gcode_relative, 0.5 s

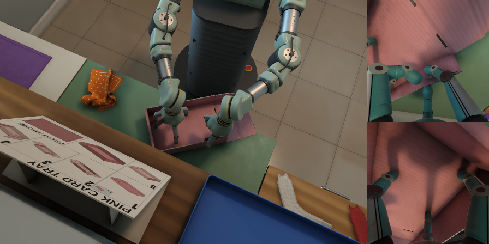R 659 -89 16, -1 0 -100, -88 -47 1, 130, tips 0 -74 146, 63 36 147, -63 36 147. L 672 78 50, 9 -15 -99, -31 94 -17, 9, tips 0 0 146, 16 -10 109, -16 -9 108. Base. Camera 1122 55 1191, -38 -8 -92, -28 96 3

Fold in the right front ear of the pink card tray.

T1 G91 G1 X0.0 Y0.0 Z0.0 A0.0 B0.0 C0.0 S132.0
T1 M100 (middle) -0.9 -0.1 -1.2
T2 G91 G1 X-4.6 Y0.2 Z21.1 A0.0 B0.0 C0.0 S9.8
